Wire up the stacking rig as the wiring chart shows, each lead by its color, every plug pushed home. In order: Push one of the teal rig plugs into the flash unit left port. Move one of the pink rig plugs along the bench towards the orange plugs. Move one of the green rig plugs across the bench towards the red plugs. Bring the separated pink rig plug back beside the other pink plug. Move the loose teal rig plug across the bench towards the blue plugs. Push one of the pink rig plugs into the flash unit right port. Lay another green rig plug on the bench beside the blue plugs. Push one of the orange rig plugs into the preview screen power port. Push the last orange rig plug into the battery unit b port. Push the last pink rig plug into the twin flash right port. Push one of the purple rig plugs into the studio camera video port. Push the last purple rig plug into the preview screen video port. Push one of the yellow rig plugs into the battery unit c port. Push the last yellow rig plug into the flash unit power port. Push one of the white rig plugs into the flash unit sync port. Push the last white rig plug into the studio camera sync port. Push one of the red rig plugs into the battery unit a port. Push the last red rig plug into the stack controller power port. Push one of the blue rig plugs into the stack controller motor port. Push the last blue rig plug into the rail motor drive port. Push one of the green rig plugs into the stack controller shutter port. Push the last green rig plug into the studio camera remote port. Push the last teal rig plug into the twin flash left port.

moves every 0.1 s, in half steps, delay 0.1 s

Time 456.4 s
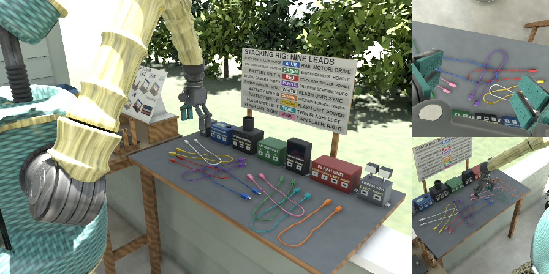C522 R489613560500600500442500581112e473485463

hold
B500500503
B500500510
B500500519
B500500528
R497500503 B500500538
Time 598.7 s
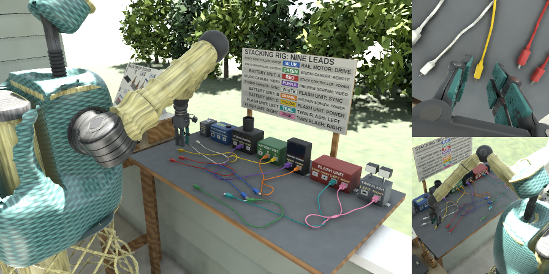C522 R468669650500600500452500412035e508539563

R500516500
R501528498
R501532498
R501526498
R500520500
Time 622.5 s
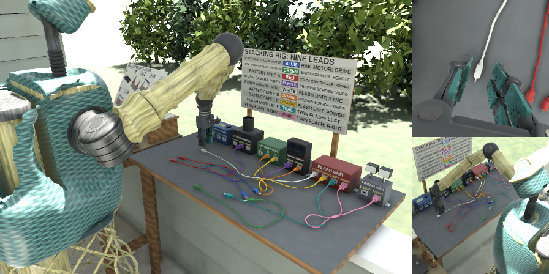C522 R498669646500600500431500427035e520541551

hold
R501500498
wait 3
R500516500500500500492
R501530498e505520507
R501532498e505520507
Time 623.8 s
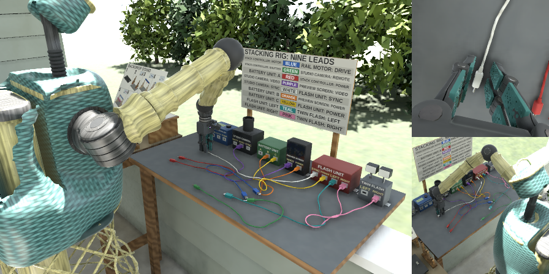C522 R499678646500600500431500427027e521546554

R500512500
hold
R500500500
R500500500500500500473
hold
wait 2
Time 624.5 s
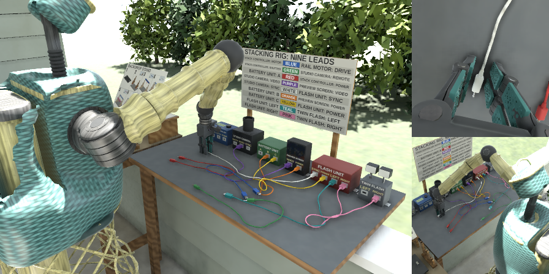C522 R499680646500600500431500427027e521547554

hold
hold
hold
hold
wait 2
R500478500
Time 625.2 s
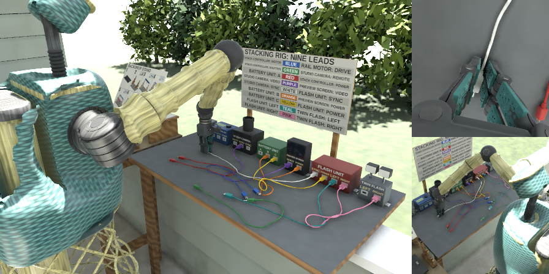C522 R499680646500600500431500427012e521547554

R500454500
R500436497500502500500e501464477
R504432495500508500500e502462473
R520440486500526500500e502458470
R536454473499546502500e502458467
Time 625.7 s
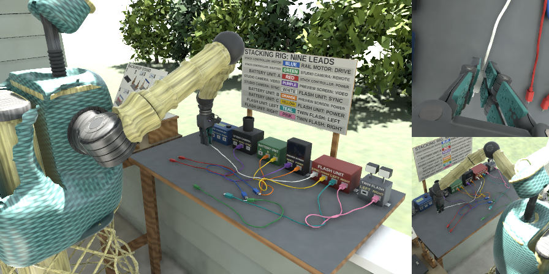C522 R501665644501600501425501434012e521537548

R550464464499566502500e503458463
R559472456500580500500e500456463
R565484453500584500500e498458466
R565494453498584499500e494464474
R566506454498586499500
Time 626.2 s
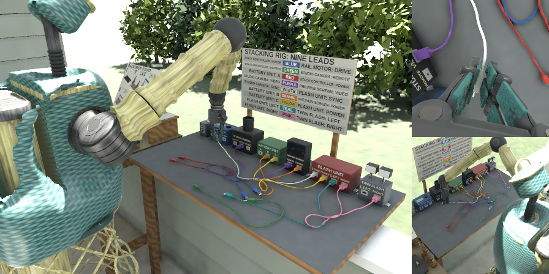C522 R517659633500600501400500501012e521526539

R566516454500586500500
R565528456500582500500
R563534464500574500500e500502503
R560540480500558500500e506518511
R554544496498540499500e508530518
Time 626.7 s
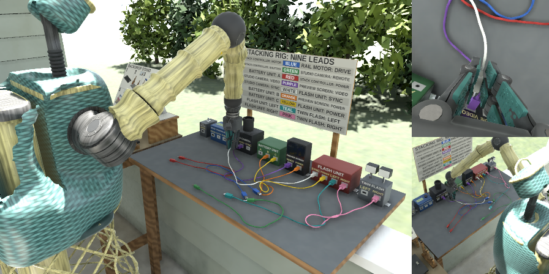C522 R534667622499600500425499566012e521524538

R541538511498522499500
R525528517
R511512512
R500504503501500498500
R498498499
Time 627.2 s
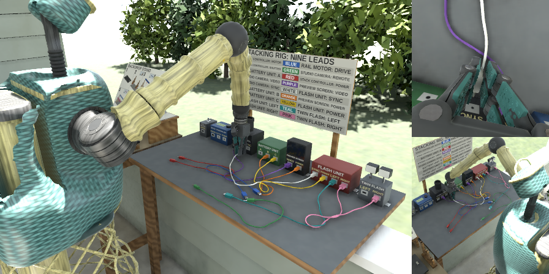C522 R541673625500600500432500573012e523531541

hold
hold
hold
R503498508
R508498518
R511498520
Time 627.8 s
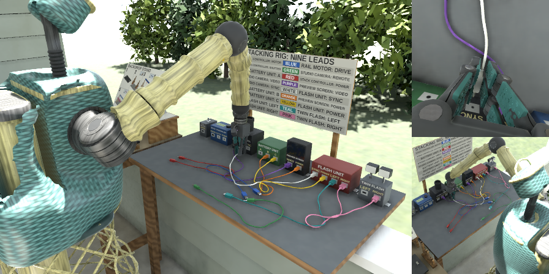C522 R541673626500600500432500573012e523531542

R511500518
R511500512
R511498509
R509498508
R508500509
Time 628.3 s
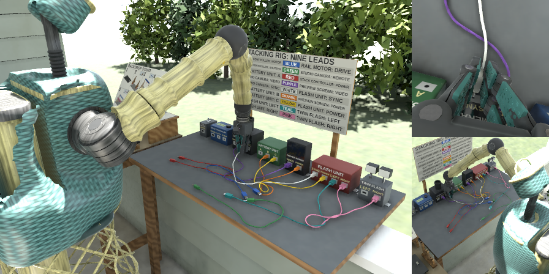C522 R544673630500600500432500573012e523534543

R509500508
R511500509
R512500510
R512500510
R515500513
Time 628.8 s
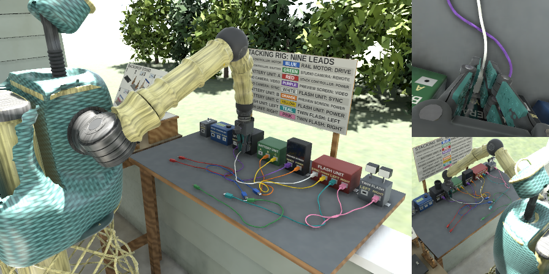C522 R546673631499600499432500573012e524536544

R517500514
hold
hold
R505500504
R500500500503500497514
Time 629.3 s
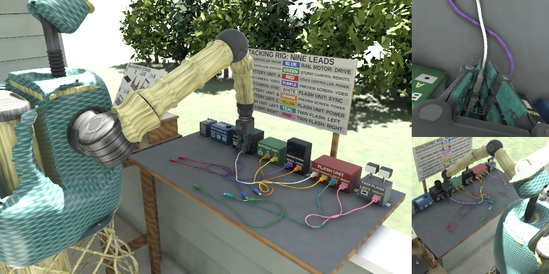C522 R547673632499600499432500573012e524537545

R498500499
hold
hold
R498496499
R494480495e502486486
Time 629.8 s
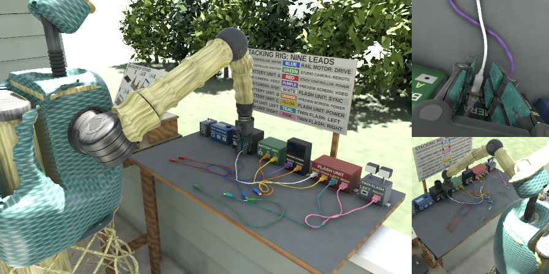C522 R546673632500600500432500573026e523535545

R486464488500498500509
R472462486500490500500
R458472487500480500500
R435484489499464502500
R415492488499448502500
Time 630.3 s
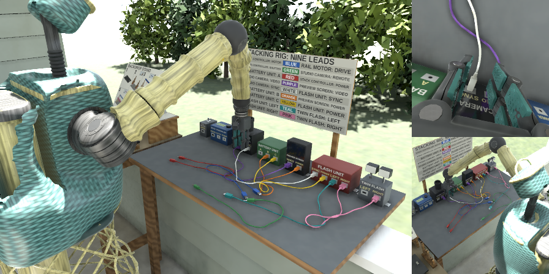C522 R539665629501600501424500565035e521527540

R401498486500438500500e491482495
R391500488500432500500e491486498
R391504488499430502500e492490503
R391504488499430502500e489492506
R391504488500430500500e489494509
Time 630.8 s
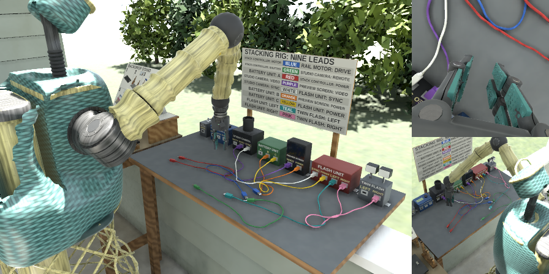C522 R511665626500600500400500510035e518523540

R387504487500428500500e488498514
R389504488499430502500
R391506488499432502500
R394506488499432502500
R400506487499436502500e485508524
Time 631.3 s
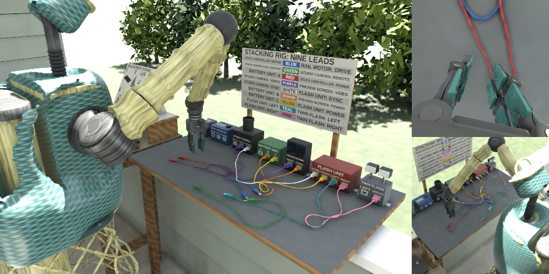C522 R481667622501600500416501446035e512522546

R411506489499444502500e489512522
R427508492502456501500e487510521
R447510494502472501500
R464510495499484502500
R483508498
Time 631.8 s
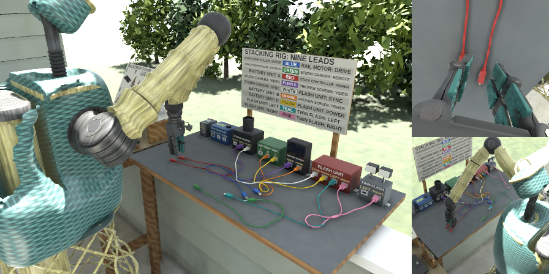C522 R461669620500600500445501416035e508524552

hold
hold
hold
R498514499500500500492
R498530499
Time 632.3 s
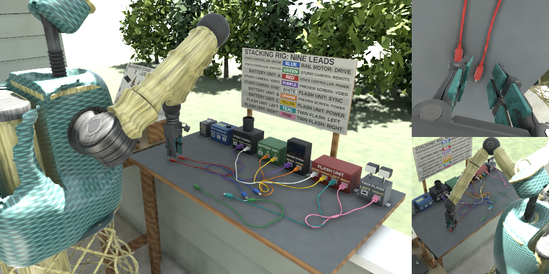C522 R460670620500600500447500415035e508525553

R498532499500498500500
R500524500
R501518498
R500516497
R500516500e501512508
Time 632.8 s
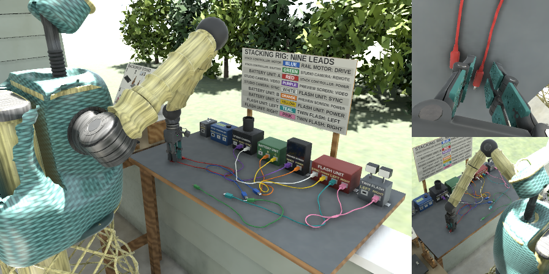C522 R460677619500600500447500415027e507528557

R500516500e502512507
R500510500e500508506
R500504500
hold
R498502499500500500473
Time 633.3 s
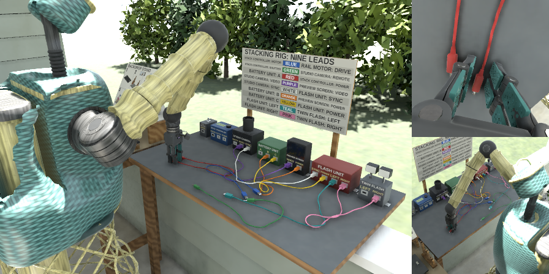C522 R460680619500600500447500415027e507530558

hold
hold
hold
hold
hold
R499480502
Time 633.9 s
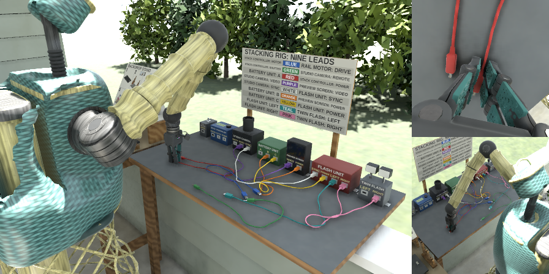C522 R460680619500600500447500415012e507530558

R499458502
R501438498
R505430497500504500500e513464458
R524438497500516500500e519468453
R548452494500528500500
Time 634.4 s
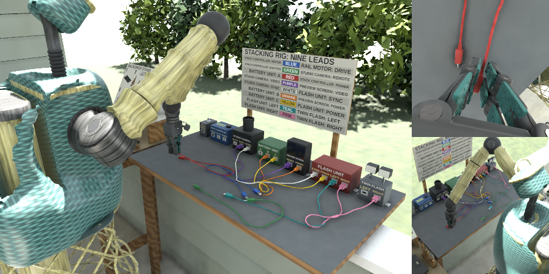C522 R462665619500600500443501418012e509521549

R573458489499544502500
R591462484500554500500
R599466483500560500500e524474442
R605470482498564499500e523480443
R605480482498562499500
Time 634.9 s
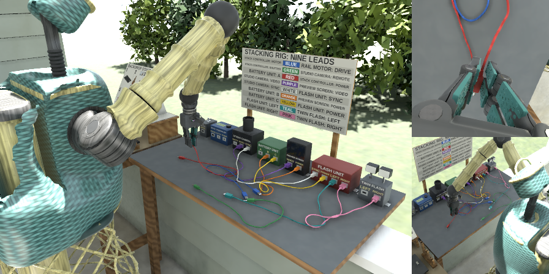C522 R487655615500600500410500456012e516514533

R604488484500562500500
R605494482500564500500
R606504481498564499500e514496475
R605514482500564497500e515506486
R605524482500564497500
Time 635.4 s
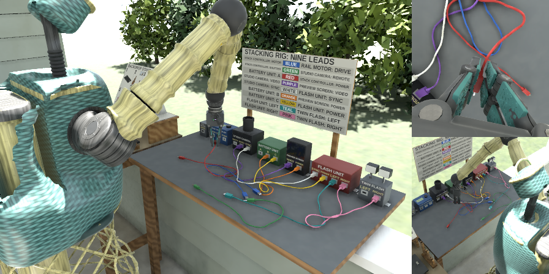C522 R516655610499600500401499515012e521513524

R604530484498562499500
R602534486500560500500
R599540490501558498500
R595544495500552497500e519536514
R581544504500538497500
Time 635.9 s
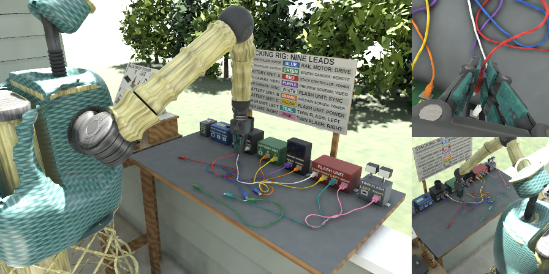C522 R543665607499600500424499565012e526521525

R563542512500526497500
R542534515501514498500
R522524517
R506512511
hold
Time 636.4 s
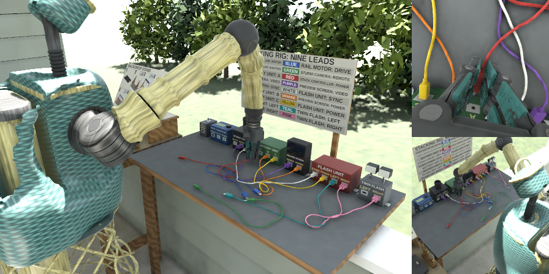C522 R554673610500600500433500574012e530529529

hold
R498500499
R498498499
R494488492
R486476480
